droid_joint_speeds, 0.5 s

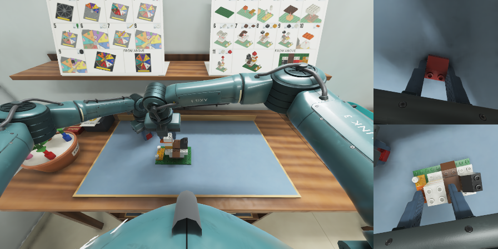R joints 98 1 -99 89 -97 81 90, 451 76 145, 26 -1 -97, -2 -100 1, 41. L joints 85 30 -105 69 92 -72 -94, 564 204 23, 1 0 -100, 73 -68 1, 31. Torso joints 336. Base. Head 0 42. Camera 113 0 510, 74 0 -67, 0 -100 0

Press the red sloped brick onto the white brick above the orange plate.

[0.10, 0.31, 0.10, 0.23, 0.18, 0.11, -0.12, 0.62, 0.25, 0.05, 0.02, 0.40, 0.07, -0.20, 0.67, 0.99, 0.002, 0.000, 0.000, 0.000, 0.00, 0.00]
